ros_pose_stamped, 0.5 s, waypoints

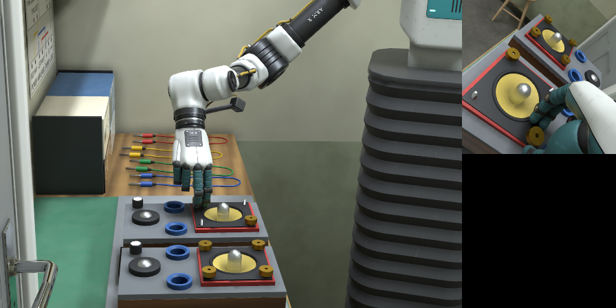R 473 -453 132, -1 -1 -100, 92 40 -1, 28, tips 15 26 124, 24 69 126, 7 68 125, -10 40 66, -21 39 60. Base. Camera 1743 -95 697, -92 -21 -34, -24 97 4
pose: {position: {x: 0.4731, y: -0.4529, z: 0.1317}, orientation: {x: 0.548, y: 0.836, z: -0.006, w: 0.001}}
gripper: {position: 0.0280}
thumb: {thumb_x: 0.0152, thumb_y: 0.0255, thumb_z: 0.1242}
index: {index_x: 0.0239, index_y: 0.0686, index_z: 0.1258}
middle: {middle_x: 0.0067, middle_y: 0.0683, middle_z: 0.1251}
ring: {ring_x: -0.0097, ring_y: 0.0404, ring_z: 0.0664}
little: {little_x: -0.0215, little_y: 0.0388, little_z: 0.0597}
base: {forward: 0.0000, left: 0.0000, turn_left: 0.000}

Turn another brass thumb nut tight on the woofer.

pose: {position: {x: 0.4745, y: -0.4532, z: 0.1329}, orientation: {x: 0.269, y: 0.963, z: 0.000, w: 0.000}}
gripper: {position: 0.0168}
thumb: {thumb_x: 0.0153, thumb_y: 0.0325, thumb_z: 0.1233}
index: {index_x: 0.0235, index_y: 0.0610, index_z: 0.1249}
middle: {middle_x: 0.0067, middle_y: 0.0633, middle_z: 0.1251}
ring: {ring_x: -0.0097, ring_y: 0.0404, ring_z: 0.0667}
little: {little_x: -0.0213, little_y: 0.0393, little_z: 0.0594}
base: {forward: -0.0001, left: 0.0000, turn_left: 0.000}
